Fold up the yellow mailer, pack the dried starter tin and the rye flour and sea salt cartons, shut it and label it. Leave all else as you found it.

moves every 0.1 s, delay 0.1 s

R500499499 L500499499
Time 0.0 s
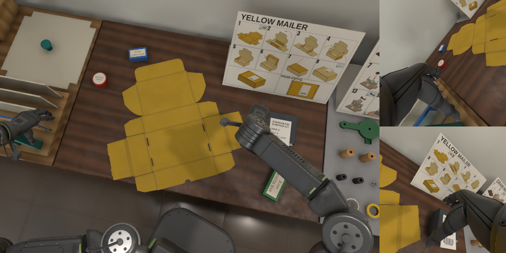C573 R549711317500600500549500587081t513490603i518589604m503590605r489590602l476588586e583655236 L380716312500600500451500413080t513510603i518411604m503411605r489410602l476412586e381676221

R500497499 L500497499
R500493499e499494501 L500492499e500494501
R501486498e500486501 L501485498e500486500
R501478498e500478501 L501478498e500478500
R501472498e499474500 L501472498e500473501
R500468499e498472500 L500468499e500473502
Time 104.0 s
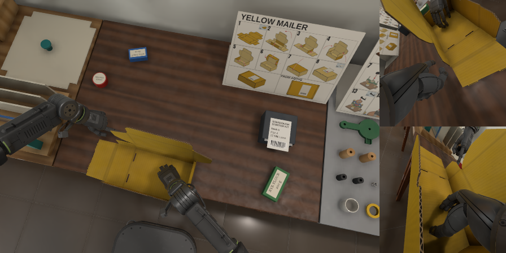C573 R480756274500600501442500582046t515508605i518563605m503568605r490567602l477568592e542712199 L416745321474597502404474507000t536433575i522379581m504470560r492472554l483471551e368665269

Rt501529494
Rt501524496i500493499m500497500
Rt501512498i500502500m500501500
Rt500496502i500507502m500504502
Rt499488503i500511503m500507502
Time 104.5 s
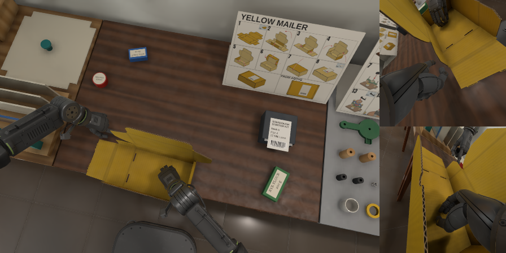C573 R480757274500600500442500581010t514532601i517552602m503558602r490567602l477568592e542713198 L417747320474597502404474507000t536433575i522379581m504470560r492472554l483471551e369666269

Rt499486503i500512503 L497500498500498503500
Rt499485503i500513503m500508502 L492501497500494507500
Rt499485503 L486502496500490511500
Rt499485503 L483502495500488514500
R501507498m500506502 L484506494499489513500
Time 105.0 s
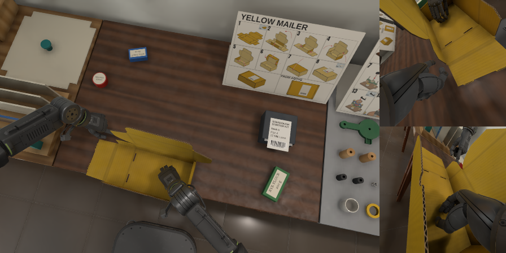C573 R480757273500600501442499582016t514528601i517553602m504560603r490567602l477568592e542712198 L414748319468595501405468502000t536433575i522379581m504470560r492472554l483471551e368664269

R501504498i500512503 L487510493499491511500
R501503498t499487503 L490515493
L493517494500498503500e503504501
Rt499491502 L495514492
L497508488
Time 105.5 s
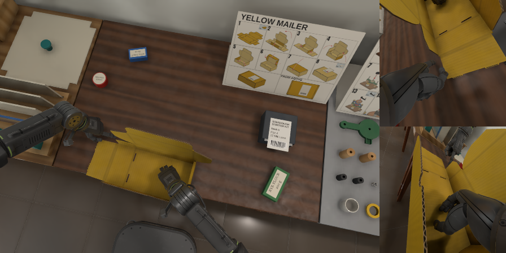C573 R480756273500600500442500582027t514521603i517557604m504564604r490567602l477568592e543712198 L408752316455589495411455491000t536433575i522379581m504470560r492472554l483471551e368664269

L498503484
L499501483i501502502
L498501483i502503503
Ri501507501 L498501483i504504504
R502507499 L497496491i508505505
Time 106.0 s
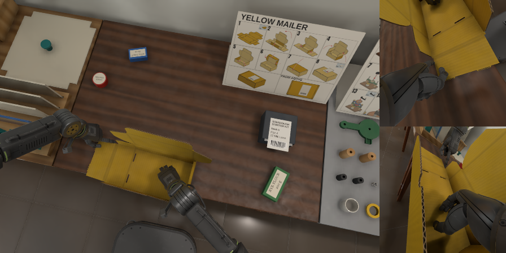C573 R480756273500600500442500582030t514520604i517559605m504565604r490567602l477568592e543713198 L407754311456589496411455490000t536433575i519378580m504470560r492472554l483471551e365663268

R502510499 L498489504i511506505
R502511499 L502486513500503496500i513505504
L507486517501505490500i508502501
L512490515501506486500i497497498
L514493513501507485500i492495497
